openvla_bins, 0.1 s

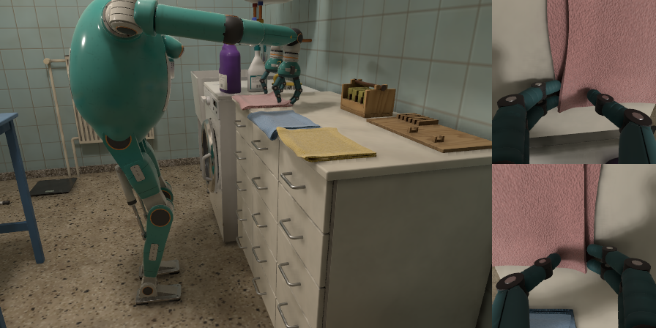R 160 -260 1454, -9 95 31, 98 2 21, 35, tips 0 -27 146, 12 25 147, -12 25 147. L 118 -336 1668, -11 94 31, -97 -4 -22, 35, tips 0 26 145, 12 -25 147, -12 -26 146. Base. Camera 1133, -1 -94 -34

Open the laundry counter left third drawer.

129 127 128 129 129 126 70 128 128 128 128 128 128 128 128 128 129 127 128 129 129 126 68 128 128 128 128 128 128 128 128 128 128 128 128
